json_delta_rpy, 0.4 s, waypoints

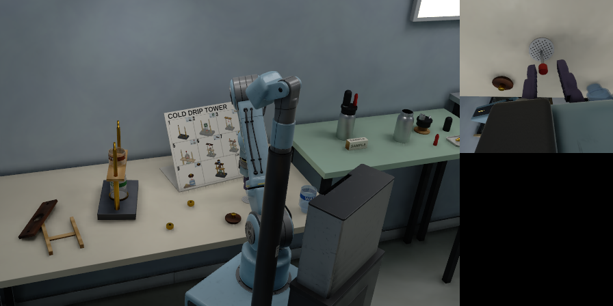R 380 -321 64, 0 0 -100, -25 -97 0, 30. Base. Camera -628 1089 1159, 54 -69 -49, -76 -64 6

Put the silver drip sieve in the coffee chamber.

{"arm": {"position": {"x": -1.0, "y": -2.1, "z": -1.4}, "rotation": {"roll": -0.1, "pitch": -0.1, "yaw": -0.1}, "grip": 0.00}, "base": {"forward": -0.1, "left": -0.1, "turn_left": 0.0}}
